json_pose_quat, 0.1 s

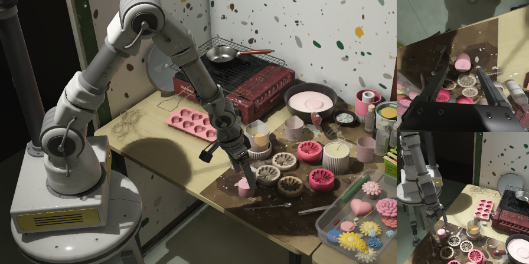R 450 65 64, 22 10 -97, -40 91 0, 70. Camera 328 -1160 1179, 1 79 -61, 100 -6 -7
{"arm": {"position": [0.450, 0.065, 0.064], "rotation": [0.120, -0.205, 0.971, 0.024], "gripper": 0.070}}

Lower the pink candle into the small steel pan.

{"arm": {"position": [0.450, 0.065, 0.043]}}
